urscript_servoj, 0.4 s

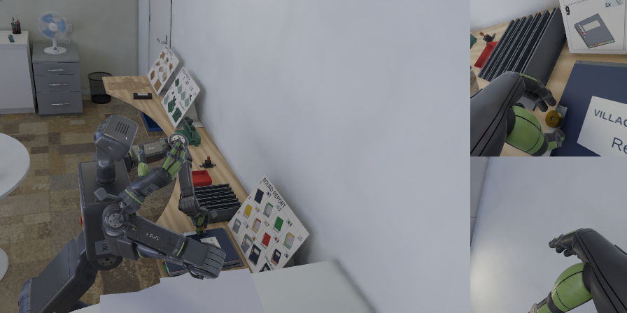R joints 101 45 28 136 70 -103 130, 140 -299 1511, 32 76 56, 75 -56 34, 96, tips 15 -12 123, 21 106 124, 4 106 125, -13 107 122, -28 104 102. L joints 94 19 -115 114 -118 98 -31, 420 103 849, 1 0 -100, -65 -76 0, 36, tips 15 -21 124, 24 -72 125, 6 -72 125, -10 -41 63, -21 -39 57. Torso joints 392. Base. Camera -92 -1352 2117, 35 80 -50, 93 -34 10
servoj([1.7686, 0.7779, 0.4864, 2.3782, 1.2224, -1.8016, 2.2745]) # right
rq_move(0) # right
set_thumb([0.015, -0.012, 0.123]) # right
set_index([0.021, 0.106, 0.124]) # right
set_middle([0.004, 0.106, 0.125]) # right
set_ring([-0.013, 0.107, 0.122]) # right
set_little([-0.028, 0.104, 0.102]) # right
servoj([1.6390, 0.3289, -2.0111, 1.9956, -2.0509, 1.7083, -0.5440]) # left
rq_move(159) # left
set_thumb([0.015, -0.021, 0.124]) # left
set_index([0.024, -0.072, 0.125]) # left
set_middle([0.006, -0.072, 0.125]) # left
set_ring([-0.010, -0.041, 0.063]) # left
set_little([-0.021, -0.039, 0.057]) # left
set_torso([0.392])
set_base([0.000, 0.000, 0.0000])

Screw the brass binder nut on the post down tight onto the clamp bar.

servoj([1.7612, 0.7758, 0.4986, 2.3901, 1.2297, -1.8070, 2.2783]) # right
servoj([1.5912, 0.1938, -1.9515, 1.5830, -1.5360, 1.8313, 0.0409]) # left
rq_move(160) # left
set_thumb([0.015, -0.022, 0.124]) # left
set_index([0.024, -0.073, 0.125]) # left
set_middle([0.006, -0.073, 0.125]) # left
set_ring([-0.010, -0.040, 0.066]) # left
set_little([-0.021, -0.039, 0.059]) # left
set_torso([0.395])
set_base([0.000, 0.000, 0.0002])
